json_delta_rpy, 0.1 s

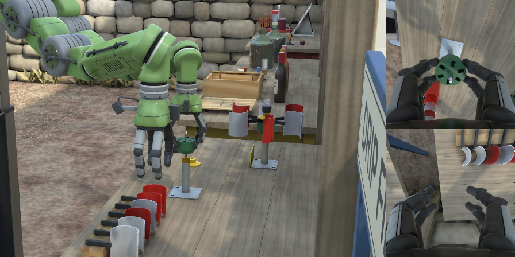R 596 -536 272, 0 0 -100, 0 100 0, 61, tips 18 -39 147, 18 39 147, -18 39 147, -18 -39 147. L 551 -4 164, 0 0 -100, 98 19 0, 42, tips 18 29 146, 18 -29 146, -18 -29 146, -18 29 146. Base. Camera 929 -1780 718, -19 94 -27, 98 20 1

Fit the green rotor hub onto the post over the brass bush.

{"left": {"position": {"x": -0.7, "y": 0.6, "z": -5.9}, "grip": 0.21}}
